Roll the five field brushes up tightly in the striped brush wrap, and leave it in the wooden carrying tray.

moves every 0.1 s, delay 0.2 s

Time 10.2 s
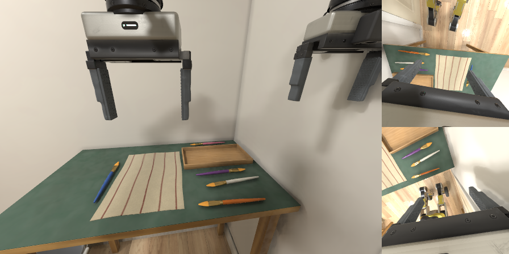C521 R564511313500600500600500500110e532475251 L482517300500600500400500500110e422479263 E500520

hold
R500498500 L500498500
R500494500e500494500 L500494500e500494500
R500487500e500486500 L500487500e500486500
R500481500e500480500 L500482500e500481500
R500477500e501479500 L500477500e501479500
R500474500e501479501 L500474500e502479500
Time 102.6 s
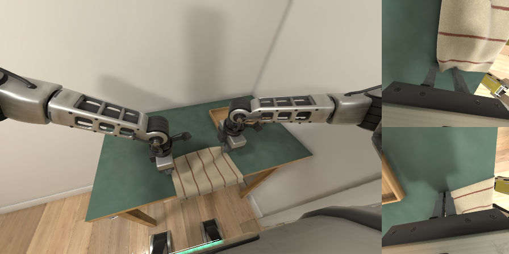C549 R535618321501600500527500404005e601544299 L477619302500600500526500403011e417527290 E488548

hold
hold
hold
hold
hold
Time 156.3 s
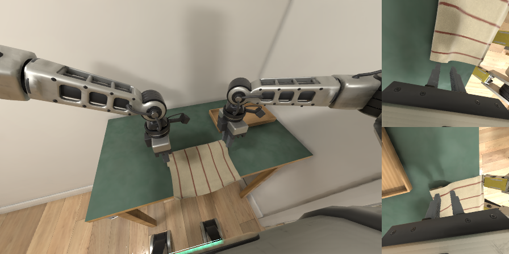C549 R533606325501600498526498404024e600537301 L475606309501600498527498404024e417514288 E488548

hold
hold
R500500499500500500540 L500500500500500500540
R500500500500500500540 L500500500500500500540
R500500500500500500540 L500500500500500500540
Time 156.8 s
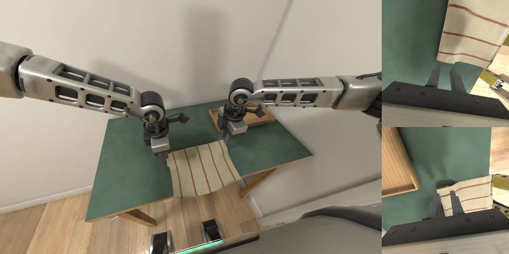C549 R533606325500600500526500404024e600537301 L475606309500600500527500404024e417513288 E488548

R500500500500500500516
hold
hold
R500504500 L500504500
R499514500 L500514501
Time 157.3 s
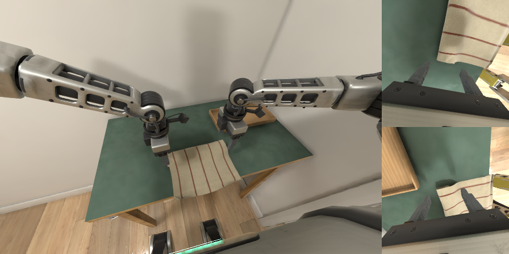C549 R533606325500600500526500404074e600537301 L475606309500600500527500404073e417513288 E488548

R499522501e496504503 L501522501
R500523501e497505502 L501523501
R500520500 L500520500
R500517499 L500516499
R500511500 L500512500
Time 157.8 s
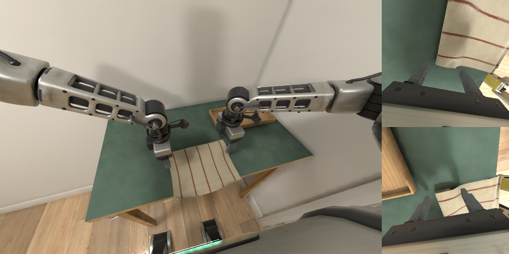C549 R533616325500600500526500404074e598540302 L475616310500600500527500404073e419520290 E488548

R500505500
L500501500
hold
hold
R500500500500500500460 L500500500500500500460
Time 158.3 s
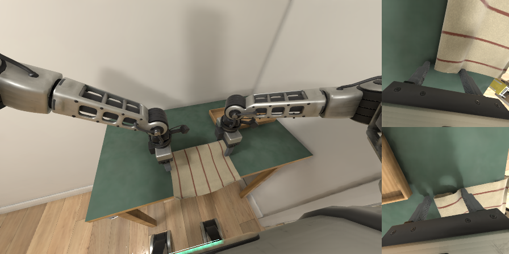C549 R533619325500600500526500404074e598542302 L475619310500600500527500404073e420522290 E488548

R500500500500500500460 L500500500500500500460
R500500500500500500460 L500500500500500500460
R500500500500500500490 L500500500500500500490
R500500500500500500490 L500500500500500500490
R500500500500500500490 L500500500500500500490
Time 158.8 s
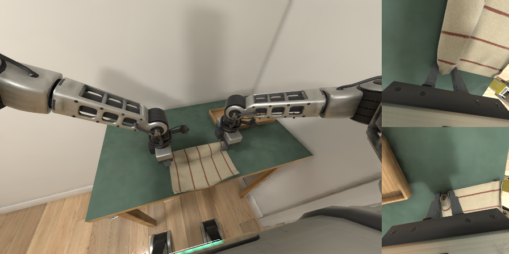C549 R533619325500600500526500404023e598542302 L475619310500600500527500404022e420522290 E488548

R500500500500500500494 L499500500500500500490
L500500500500500500490
L500500500500500500494
hold
R500500500500500500497
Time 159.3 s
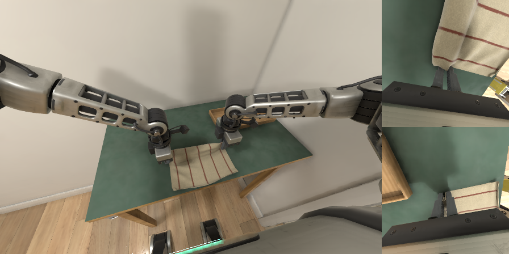C549 R533619325500600500526500404007e598542302 L475619310500600500527500404004e420522290 E488548

hold
R500501500
hold
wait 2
R500489501 L500488502
R499477504 L499475504
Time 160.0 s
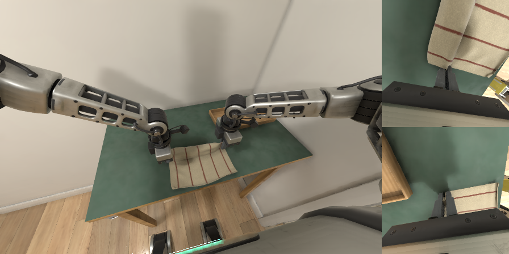C549 R533619325500600500526500404007e598542302 L475619310500600500527500404004e420522290 E488548

R497469510 L498467508
R495466517500500500504 L497465512
R494468523 L495466519
R493471525 L493468524e498486495
R492472527 L492470527
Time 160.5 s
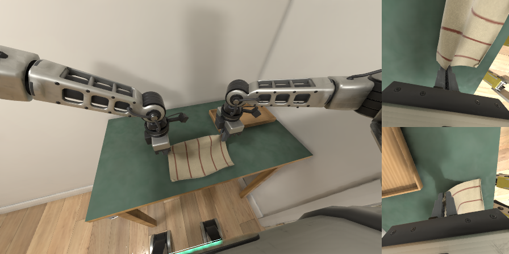C549 R531603332500600500526500404006e596536304 L474602315500600500526500404004e416513287 E488548

R492472528 L493471527
R492474529 L493473528
R492476530e481488511 L492475529e502498500
R492479531e479488511 L491478530e507498503
R492483530 L492481530
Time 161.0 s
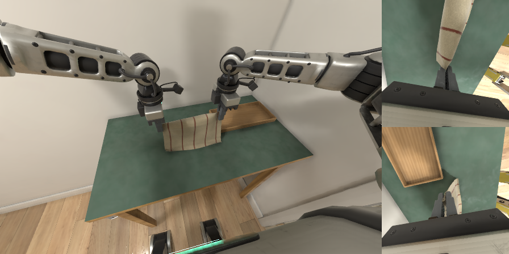C549 R527589346500600500526500404006e588530309 L470588329500600500527500404004e417509286 E488548

R493487525 L493486526
R495490519 L495490519
R497494510 L497494510
R499498503
hold
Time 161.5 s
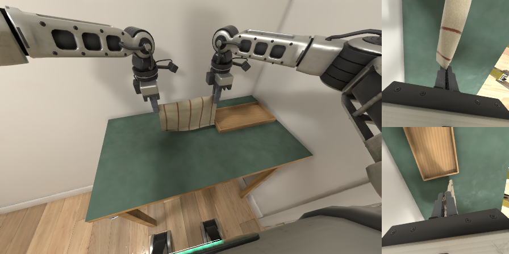C549 R524582359500600500526500404006e579527313 L466580342500600500526500404004e421510288 E488548

hold
hold
hold
hold
hold
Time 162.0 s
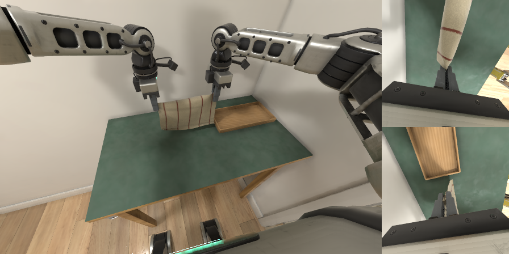C549 R524582360500600500526500404006e579527313 L466580342500600500527500404004e421510288 E488548

hold
hold
hold
hold
hold
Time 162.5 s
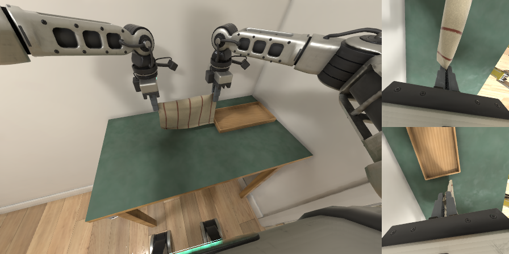C549 R524582360500600500526500404006e579527313 L466580342500600500527500404004e421510288 E488548

hold
hold
hold
hold
hold
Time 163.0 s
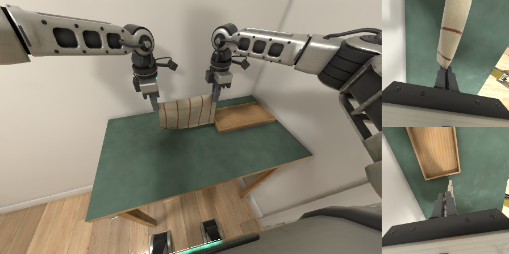C549 R524582360500600500526500404006e579527313 L466580342500600500527500404004e421510288 E488548

hold
R502509493 L502509493
R504518485 L505518485
R506522479 L506523479
R506522476 L507523476
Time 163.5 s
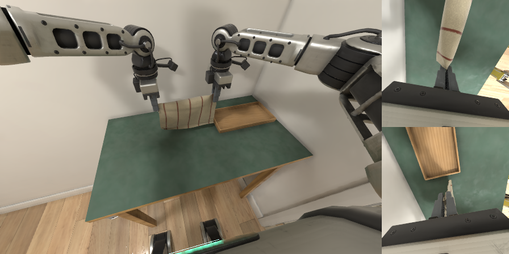C549 R524585358500600500526500404006e582529312 L467582340500600500527500404004e420511288 E488548

R507522474 L507523473
R508521473499500500500 L507522473
R508521473 L507522473
R507521473 L508523473e500501500
R507521473 L508523473
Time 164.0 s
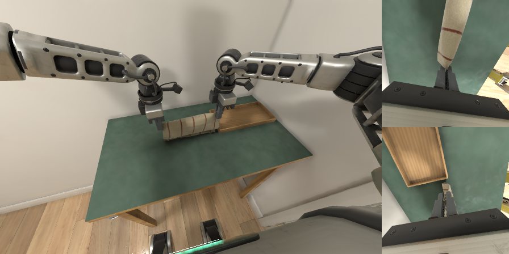C549 R529598343500600500526500404006e591534307 L471596325500600500527500404004e416513287 E488548

R508521473 L508522473
R507521474 L507522473
R507521474 L507523474
R506521479e509505493 L506523479
R504520484e505503496 L504522485
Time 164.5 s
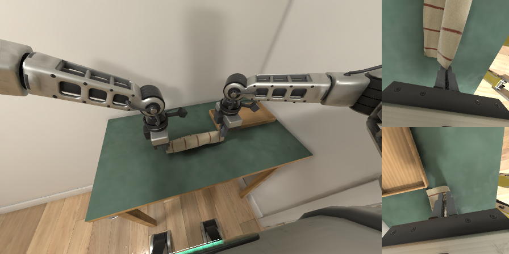C549 R532608329500600500526500404006e598538302 L475607312500600500527500404004e418515288 E488548

R503517489e503505497 L502519490
R502514492 L502515494
R501508496 L501509497
hold
hold
